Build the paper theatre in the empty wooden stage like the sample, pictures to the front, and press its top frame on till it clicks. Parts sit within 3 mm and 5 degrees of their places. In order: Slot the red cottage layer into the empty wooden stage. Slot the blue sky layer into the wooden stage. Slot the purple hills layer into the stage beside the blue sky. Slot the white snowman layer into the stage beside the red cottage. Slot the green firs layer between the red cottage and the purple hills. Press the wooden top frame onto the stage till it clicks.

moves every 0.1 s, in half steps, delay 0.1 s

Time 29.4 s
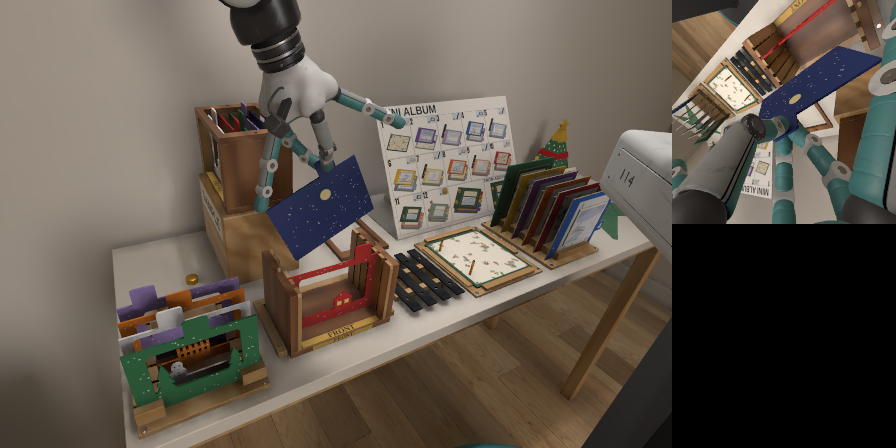C531 R503550382533593518453500588002t500495646i613463629m506509646r494509646l387463629e560430346

R519478511484500528500
R515494509486500524500
R512506506489500519500
R508512504494500512500
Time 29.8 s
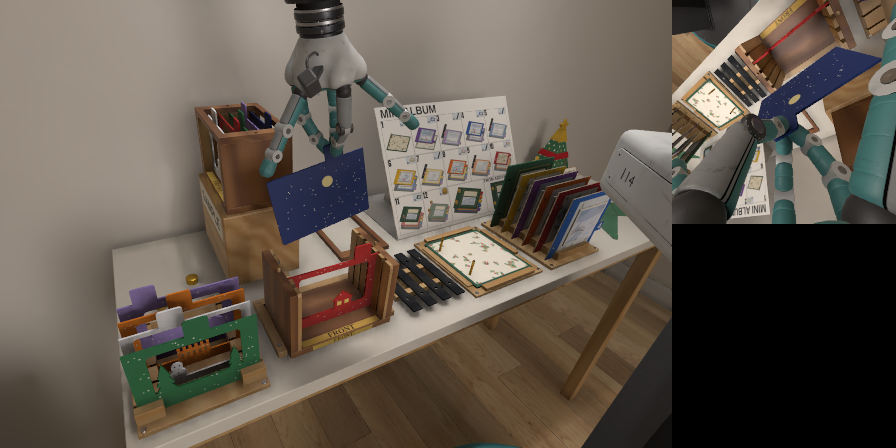C531 R506546384513599507452500588002t500495646i613463629m506509646r494509646l387463629e572422346

R504512502497500505500
R503510500
hold
hold
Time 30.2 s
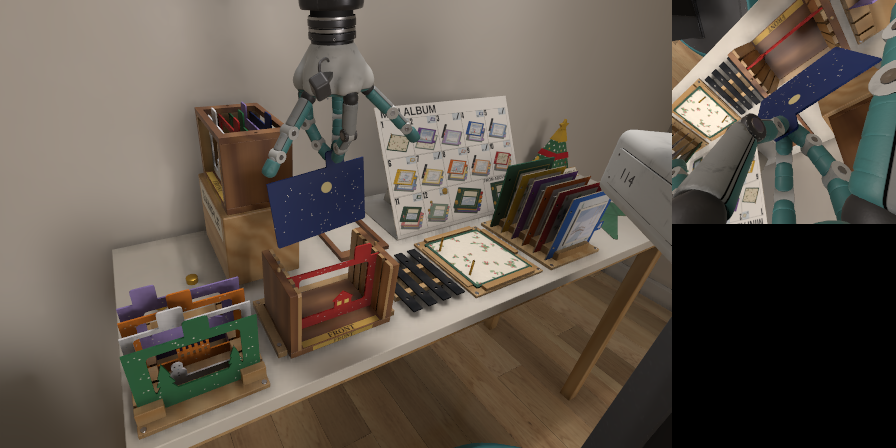C531 R506549384507600504452500588002t500495646i613463629m506509646r494509646l387463629e573422347

R503498500
hold
hold
R503502498499502506500
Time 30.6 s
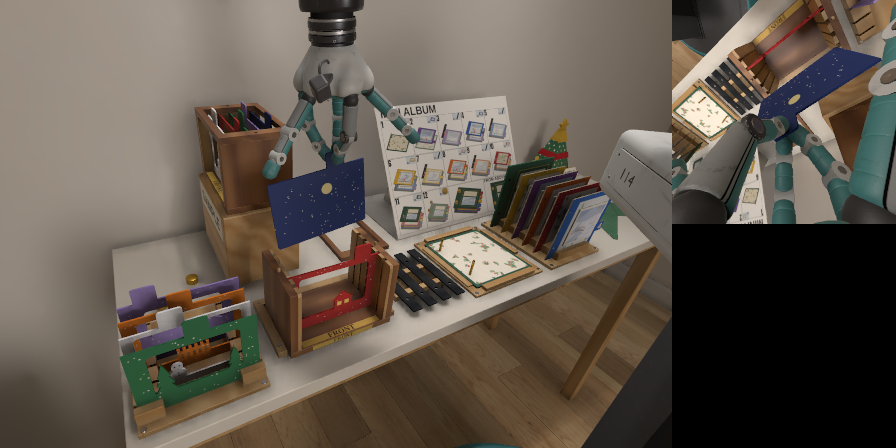C531 R507549384508600504452500588002t500495646i613463629m506509646r494509646l387463629e573422347

R505506496500502510500
R505508496501502507500
R503508498
R502514499
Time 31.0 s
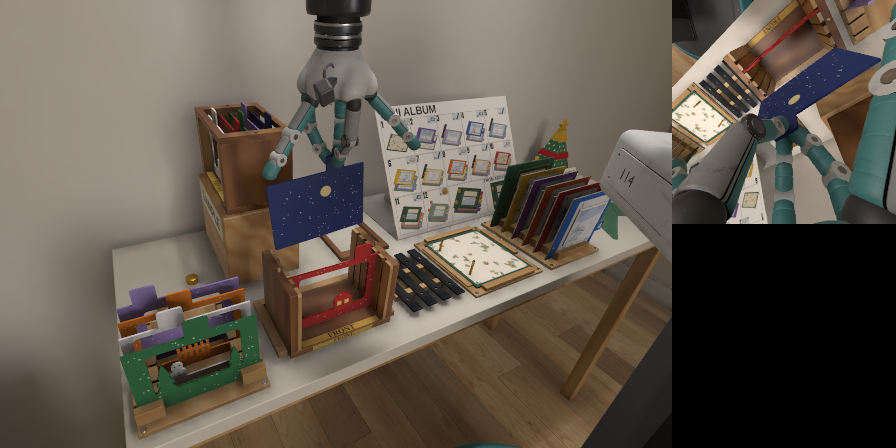C531 R507550383503600504454498589002t500495646i613463629m506509646r494509646l387463629e575421347

R503518500
R502516499500500503500
R499512498
R503514500498500504500
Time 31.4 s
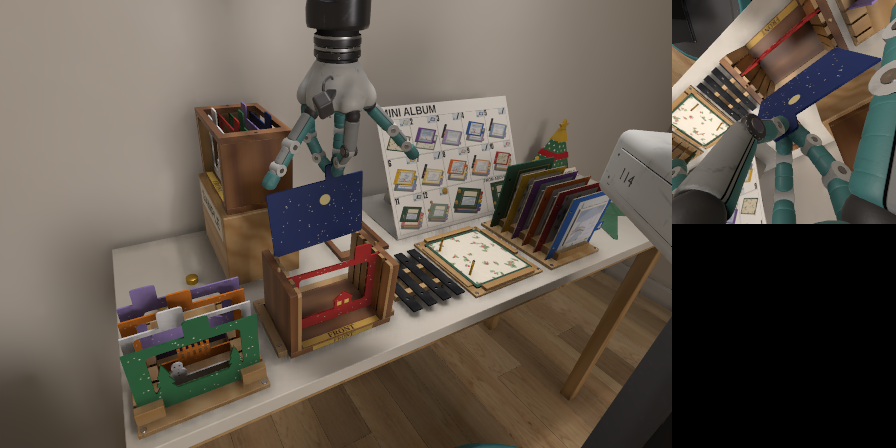C531 R507554383503600504454498589002t500495646i613463629m506509646r494509646l387463629e573422348

R505518503497500505500
R508512504
R504504502500500503500
hold
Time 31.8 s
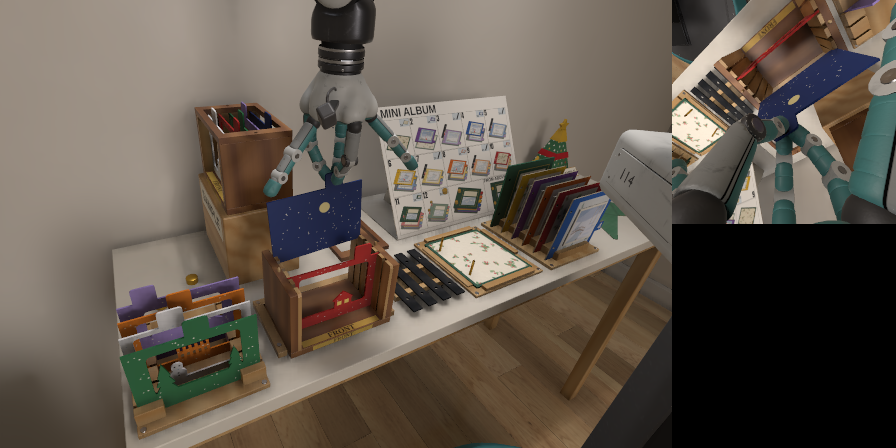C531 R507557383500600502454498589002t500495646i613463629m507509646r494509646l387463629e572423349

hold
hold
R503498500
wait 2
R503498498
hold
